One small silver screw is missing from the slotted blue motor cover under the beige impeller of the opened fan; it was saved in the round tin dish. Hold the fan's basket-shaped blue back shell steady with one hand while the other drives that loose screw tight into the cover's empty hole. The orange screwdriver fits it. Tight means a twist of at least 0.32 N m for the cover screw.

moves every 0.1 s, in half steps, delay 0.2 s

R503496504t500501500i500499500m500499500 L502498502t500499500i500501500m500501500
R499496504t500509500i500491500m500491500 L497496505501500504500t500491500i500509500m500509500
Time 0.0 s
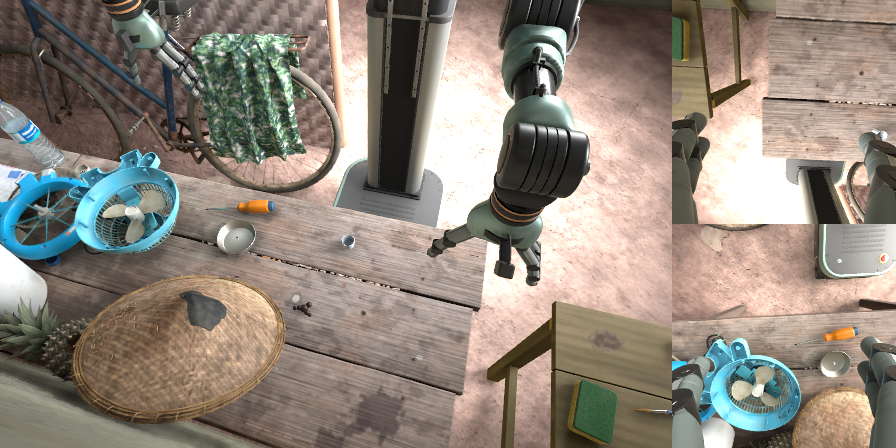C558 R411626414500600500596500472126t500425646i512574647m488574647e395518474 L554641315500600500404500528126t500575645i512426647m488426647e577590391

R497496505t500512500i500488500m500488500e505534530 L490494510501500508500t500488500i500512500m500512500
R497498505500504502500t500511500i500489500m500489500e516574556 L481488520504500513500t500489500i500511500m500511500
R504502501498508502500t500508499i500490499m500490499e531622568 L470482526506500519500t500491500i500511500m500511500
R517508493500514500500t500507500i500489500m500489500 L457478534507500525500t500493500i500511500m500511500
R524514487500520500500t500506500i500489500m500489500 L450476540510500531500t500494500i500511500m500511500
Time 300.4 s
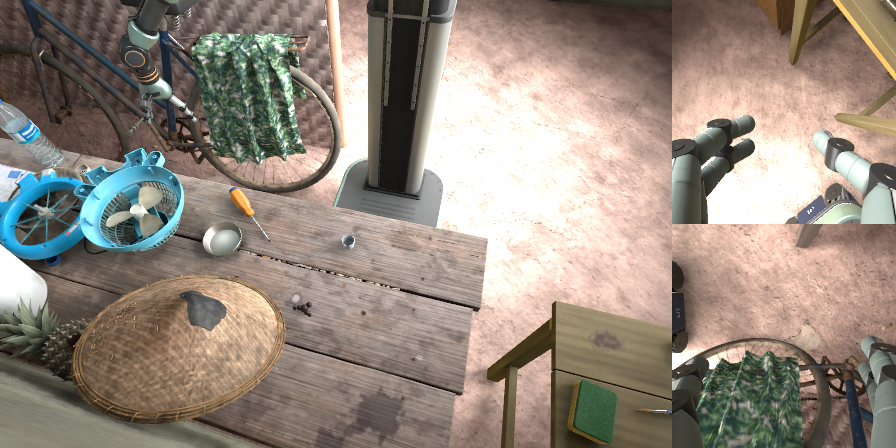C558 R362709481498600500400498508126t500425645i512574647m488574646e419595490 L696692355515596476414501448050t500534646i512467646m488467647e657585422

hold
R500500500
hold
hold
R500500502
hold
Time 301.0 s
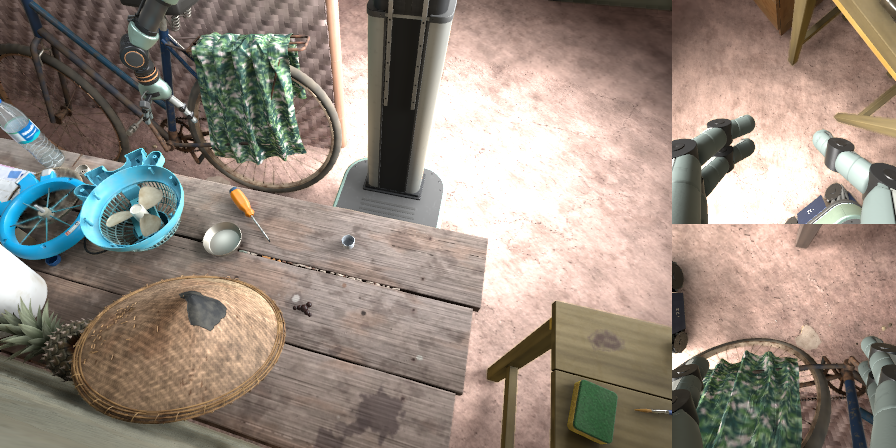C558 R361709481498600500400498508126t500425645i512574647m488574646e419595489 L695693355515596476414501448050t500534646i512467646m488467647e657585422

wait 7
R500500500
R500504500e500506498 L500504502e500506500
R500512500e500514500 L500512502e500514500
R500520502e500522500 L500520500e502522500
R500526500e498528502 L500526500e502528500
R500532500e498534502 L500532500e502532500
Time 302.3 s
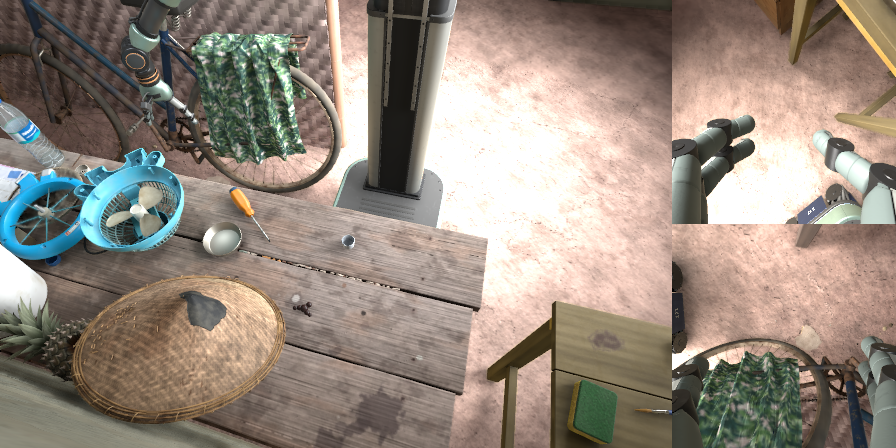C558 R361712481498600500400498508126t500425645i512574647m488574646e419598488 L695695355515596476414501448050t500534646i512467646m488467647e657588422

R500538500e500540498 L500538500e500540500
R500546502e500548490 L500544500e495548497
R500552500e502554477 L500552500e491554496
R500546500e500548488 L500544500e495548497
R500540500e499542494 L500540500e500542498
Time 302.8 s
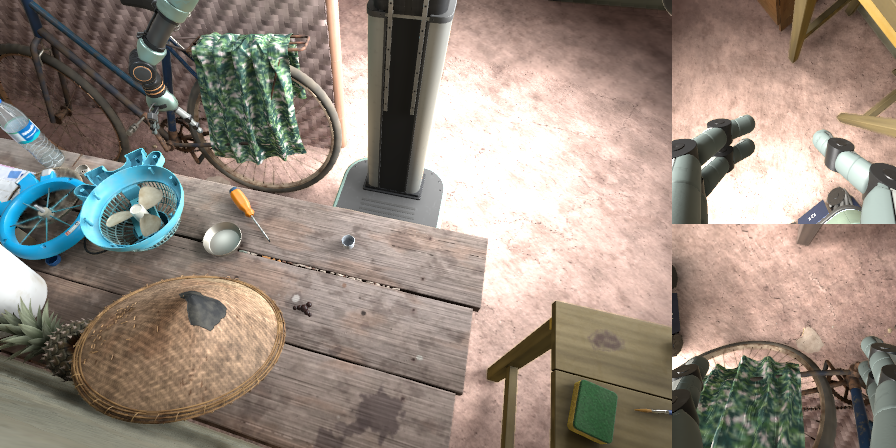C558 R362725481498600500400498508126t500425645i512574647m488574646e419609486 L695708355515596476414501448050t500534646i512467646m488467647e655599421

R498536502e498538502 L500536500e502536500
R500538500e499538504 L500538502e502538500
R498540502e498540502 L500538502e502540500
R498540500e500542498 L500540500e500540500
R500542500e499544496 L500542500e498544498
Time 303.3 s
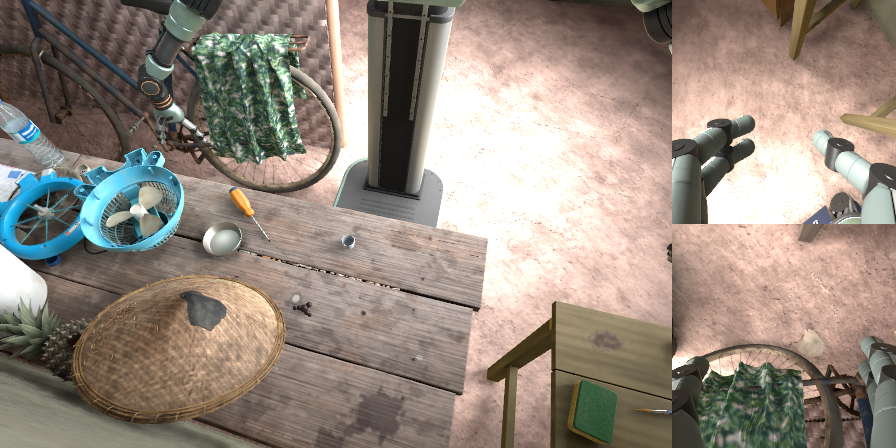C558 R361734481498600500400498508126t500425645i512574647m488574646e419620486 L695717355515596476414501448050t500534646i512467646m488467647e655610421

R500540500e500542498 L500540500e500542498
R500538502e500540502 L500538500e502540500
R500538502e499540504 L500538500e502538500
R500538502e499540504 L500538502e502538500
R500538500e498540502 L500538502e502538500
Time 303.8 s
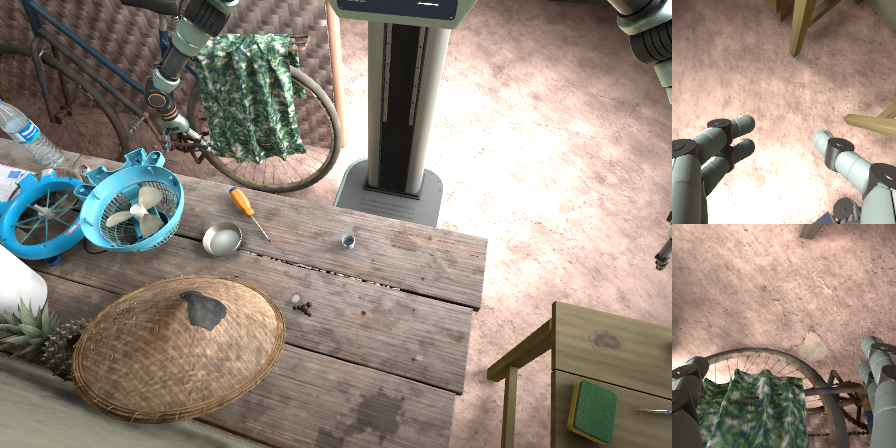C558 R361745481498600500400498508126t500425645i512574647m488574646e419631486 L695728355515596476414501448050t500534646i512467646m488467647e655621421

R500540500e500540500 L500538500e502540500
R500540500e500540500 L500538500e500540500
R500538500e500540500 L500538500e500540500
R500540500e500542498 L500540502e500542500
R500540500e500542498 L500540500e500542500
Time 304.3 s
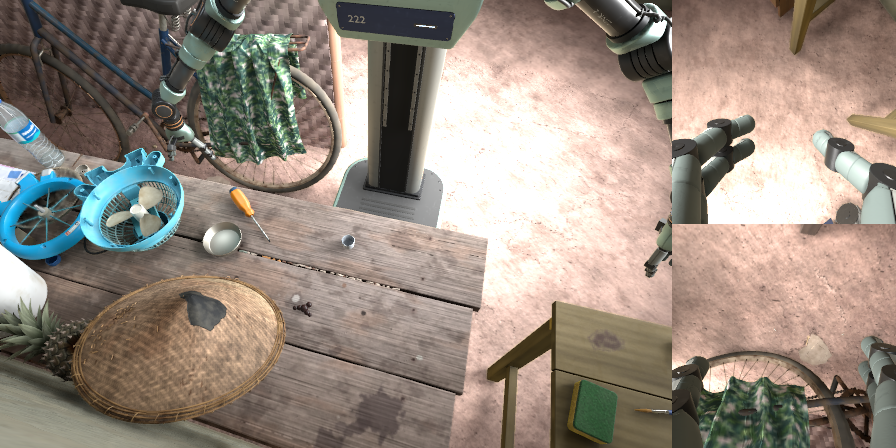C558 R361755481498600500400498508126t500425645i512574647m488574646e419641486 L695738355515596476414501448050t500534646i512467646m488467647e655631421

R500540500e500542500 L500540500e500542500
R500538500e498540502 L500538500e500540500
R500538500e500540500 L500540502e500540500
R500540500e500540498 L500540502e500540500
R500540500e500540500 L500538500e500540500
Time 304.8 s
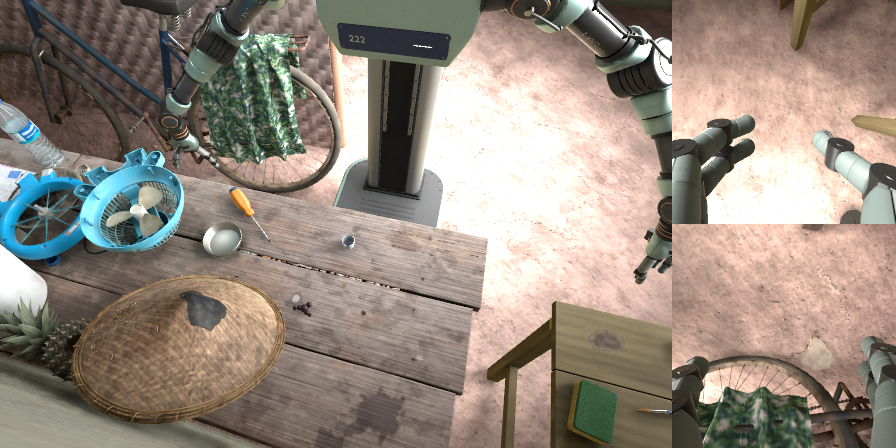C558 R361766481498600500400498508126t500425645i512574647m488574646e419652486 L695749355515596476414501448050t500534646i512467646m488467647e655642421

R500538500e498540502 L500536500e502538500
R498538502e500540498 L500540500e500540498
R500538502e500540500 L500540500e500542500
R500536500e499538504 L500536500e502538500
R500538500e500538502 L500536500e502538500
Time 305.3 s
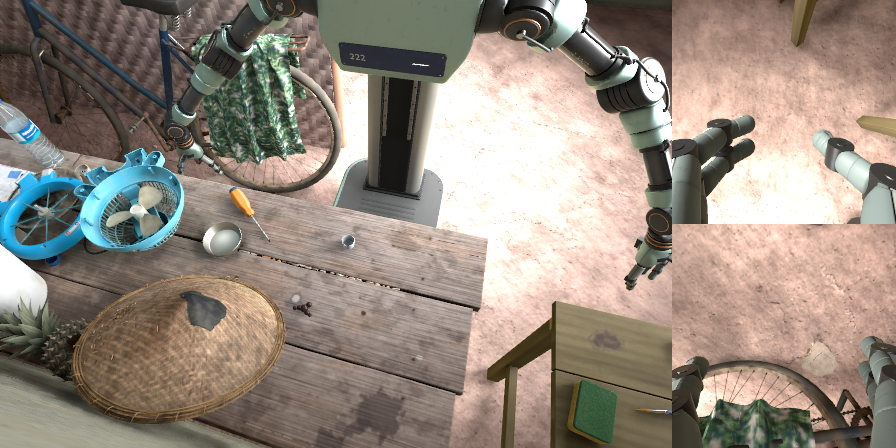C558 R361778481498600500400498508126t500425645i512574647m488574646e419663486 L695761355515596476414501448050t500534646i512467646m488467647e655653421

R500540500e500540498 L500538500e500540500
R500540500e500542498 L500540500e500542500
R500536500e498538502 L500538500e502538500
R500538500e500540500 L500538502e500540500
R500540500e500540498 L500538502e500538500
